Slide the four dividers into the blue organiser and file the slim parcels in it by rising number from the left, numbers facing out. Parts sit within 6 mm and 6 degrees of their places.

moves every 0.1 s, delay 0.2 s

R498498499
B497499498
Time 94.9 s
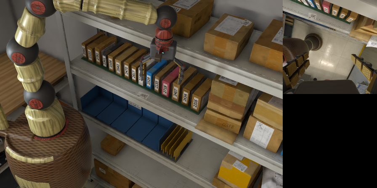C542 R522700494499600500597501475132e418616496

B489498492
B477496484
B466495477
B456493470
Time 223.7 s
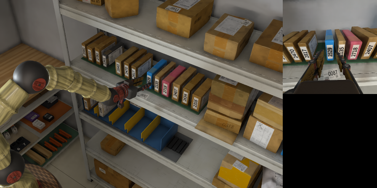C542 R505756556556534575580500440040e410661449

hold
R501500500
R501500500
R500500499
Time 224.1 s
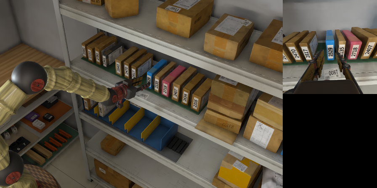C542 R505756556556534575580500440040e410662449

R500499499
hold
hold
hold
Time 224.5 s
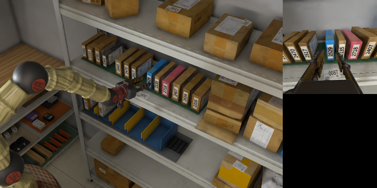C542 R505756556556534575580500440040e410662450

R504500504
R508502510
R509503512
R508503510
R506502508
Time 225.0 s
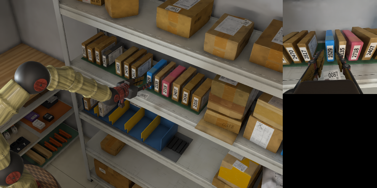C542 R507757559556534575580500440040e413664453

R505501507
R506501507
R506502507
R504501504
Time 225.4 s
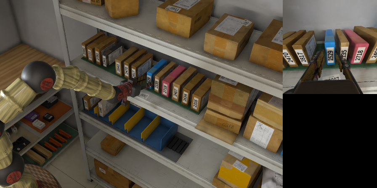C542 R510759563556534575580500440040e416666456

R501499501
hold
R499497498500500500460
R499498498
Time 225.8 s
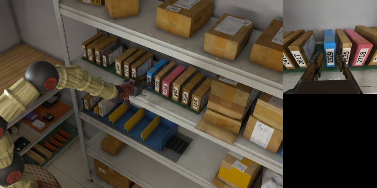C542 R512760565556534575580500440040e416667457

hold
hold
hold
hold
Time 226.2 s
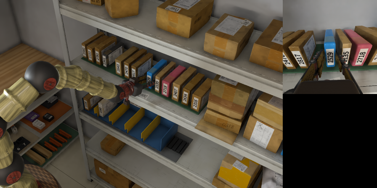C542 R512760565556534575580500440034e416667457

hold
hold
R498498498
R493495490
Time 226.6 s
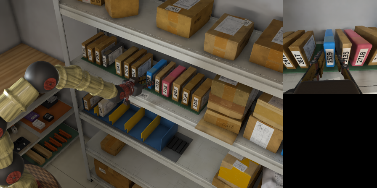C542 R512760565556534575580500440033e416667457

R485492479
R475490466
R469490457
R467493453e475489472
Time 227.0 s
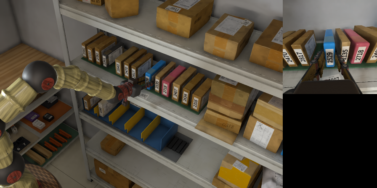C542 R508759560556535575580500440033e411663451

R467493454e473490470
R467495455
R468494455
R468498453500499500500
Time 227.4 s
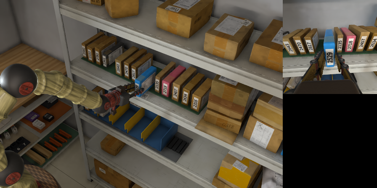C542 R493756541556534575580500440033e398657437

R468501455500497500500
R469515464499497500500
R472531477
R477545494
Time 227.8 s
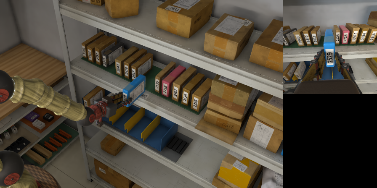C542 R478758521554535577582500443033e388654426

R481551506
R483553510
R483552508
R482551507
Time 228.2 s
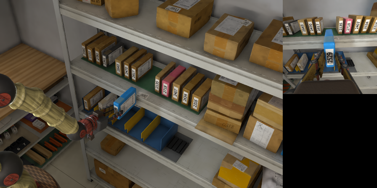C542 R470776521554535577582499443033e395663435

R482551507
R482551509
R483552509
R483552510
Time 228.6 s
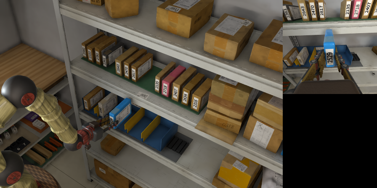C542 R463798525554535577582499443033e404678448

R483552509
R482551509
R482551509
R483550509
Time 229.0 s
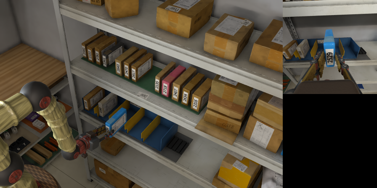C542 R455824530554535577582499443033e407697462

R484548508
R487539507e504539529
R491528504
R495514502e505515516
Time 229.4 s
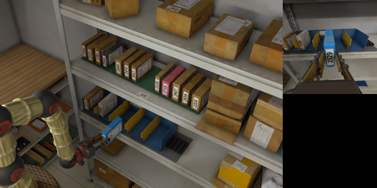C542 R449843534554535577582499443033e407716474

Re503505507
hold
hold
hold
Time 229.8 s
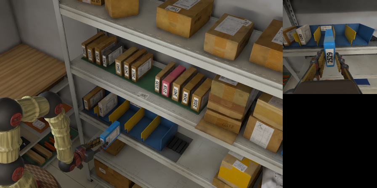C542 R447848535553535577582500443033e408720477

hold
R500498500
R500497499
hold
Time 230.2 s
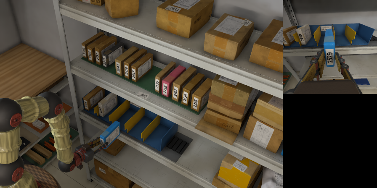C542 R447848535553535577582500443033e408720478

hold
hold
R505499506501500500500e505503508
R510500513e509504514
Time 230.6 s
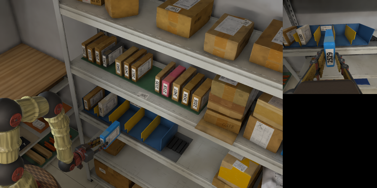C542 R447848535553535577582500443033e408719477

R515500520
R517500522
R520500522
R521500522
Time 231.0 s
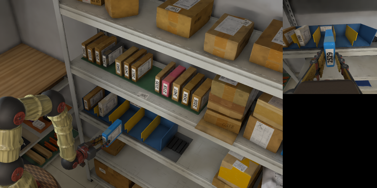C542 R453849543554535577582500443033e412721482

R522501523
R522501524
R522502524
R521501523
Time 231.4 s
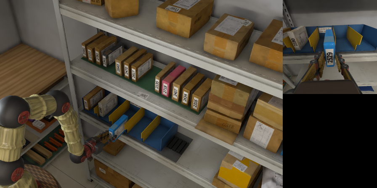C542 R461850552554535577582500443033e416723484

R517502519
R512502514500500500510
R506500507500500500506
hold
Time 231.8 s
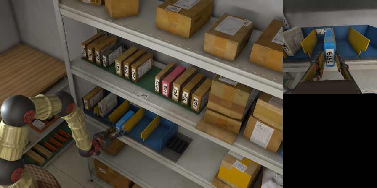C542 R470852563553535577582500443033e419727486

hold
hold
hold
hold
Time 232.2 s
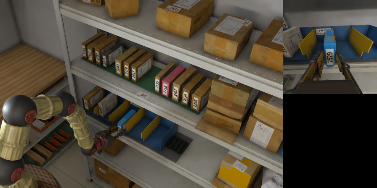C542 R470852563553535577582500443041e419727486

hold
R499498497
R495498491
R490498485
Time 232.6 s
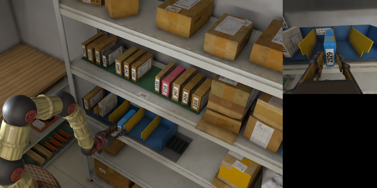C542 R470852563553535577582500443039e419727486

R486499483
R486498487
R491499493
hold
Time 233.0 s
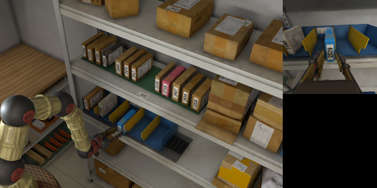C542 R464852557553535577582500443039e417725485

R500499499
R501498499500500500461
hold
hold
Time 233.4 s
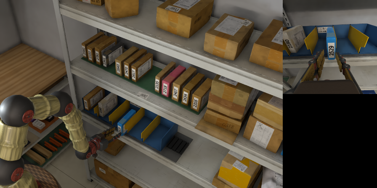C542 R464853557553535577582500443039e416726485

hold
hold
R500498499
hold
hold
